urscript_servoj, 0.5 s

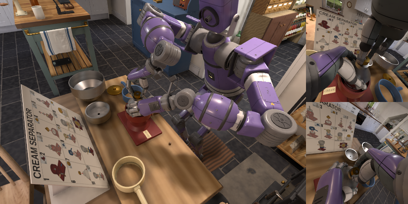R joints 149 1 -103 81 88 -105 124, 543 26 215, 0 0 -100, 62 -79 0, 23, tips 15 28 124, 23 65 125, 6 66 125, -10 41 60. L joints 110 56 -80 119 59 -35 93, 542 31 161, 0 -79 -62, -100 0 -1, 83, tips 16 3 125, 21 -94 126, 4 -96 125, -13 -92 121. Torso joints 336. Base. Camera 788 495 667, -41 -60 -69, -84 54 4
servoj([2.5970, 0.0231, -1.8026, 1.4086, 1.5355, -1.8293, 2.1726]) # right
rq_move(195) # right
set_thumb([0.015, 0.028, 0.124]) # right
set_index([0.023, 0.065, 0.125]) # right
set_middle([0.006, 0.066, 0.125]) # right
set_ring([-0.010, 0.041, 0.060]) # right
servoj([1.9152, 0.9730, -1.4028, 2.0717, 1.0219, -0.6144, 1.6212]) # left
rq_move(34) # left
set_thumb([0.016, 0.003, 0.125]) # left
set_index([0.021, -0.094, 0.126]) # left
set_middle([0.004, -0.096, 0.125]) # left
set_ring([-0.013, -0.092, 0.121]) # left
set_torso([0.336])
set_base([0.000, 0.000, 0.0000])

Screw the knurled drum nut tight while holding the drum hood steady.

servoj([2.6137, -0.3014, -2.1700, 0.7672, 2.0882, -2.0211, 2.5776]) # right
rq_move(235) # right
set_thumb([0.018, 0.049, 0.117]) # right
set_index([0.022, 0.054, 0.122]) # right
set_middle([0.006, 0.054, 0.120]) # right
set_ring([-0.010, 0.042, 0.056]) # right
servoj([1.9130, 0.9716, -1.4046, 2.0686, 1.0241, -0.6134, 1.6207]) # left
rq_move(75) # left
set_thumb([0.014, -0.016, 0.126]) # left
set_index([0.020, -0.086, 0.126]) # left
set_middle([0.004, -0.090, 0.125]) # left
set_ring([-0.013, -0.088, 0.122]) # left
set_torso([0.337])
